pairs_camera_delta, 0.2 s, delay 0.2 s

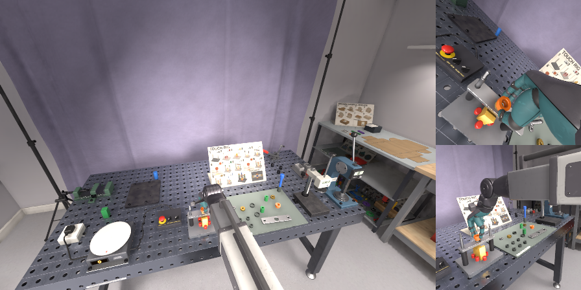R -75 336 938, 0 89 46, -34 -44 83, 25, tips 15 24 122, 24 65 123, 6 63 123, -8 28 64, -17 31 56. Base. Camera 1720, 0 -88 -47

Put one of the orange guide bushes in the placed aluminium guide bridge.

position x=+1 y=+7 z=+6 grip=-15 thumb thumb_x=+1 thumb_y=+18 thumb_z=-5 index index_x=-1 index_y=-9 index_z=-2 middle middle_x=+0 middle_y=-10 middle_z=-4 ring ring_x=+0 ring_y=+0 ring_z=-1 little little_x=+1 little_y=+0 little_z=+1
